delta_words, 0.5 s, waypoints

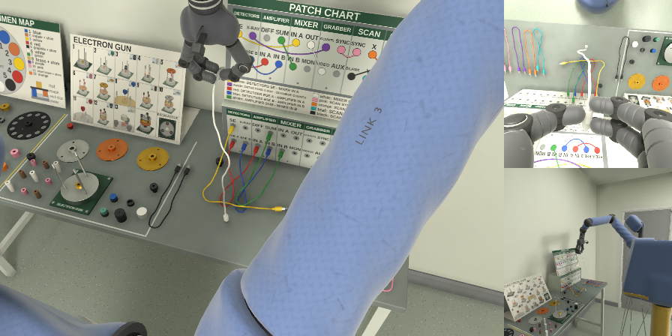R -71 523 714, 5 98 17, -96 0 28, 4, tips 0 -15 159, 15 10 160, -15 14 161. Base. Camera 1843, 0 75 66, 100 0 0

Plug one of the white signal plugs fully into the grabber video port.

R right 15 down 78 away 4 tipaway 0 close 4t500506497i500497498m500495498 B500500500
